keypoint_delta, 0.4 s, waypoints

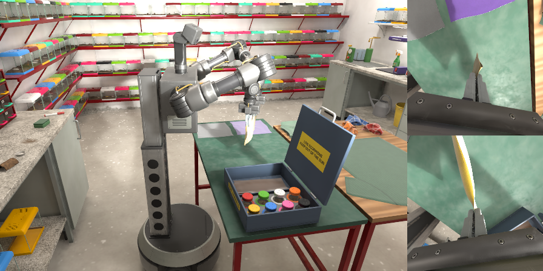R 248 585 1416, 0 100 0, 94 0 -35, 2. L 314 585 1590, -1 100 0, 93 1 -36, 2. Base. Camera 799, 0 42 91, 100 0 0

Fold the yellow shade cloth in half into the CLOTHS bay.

R500499499504500498495500501 L500499499496500502505500499 B500500364
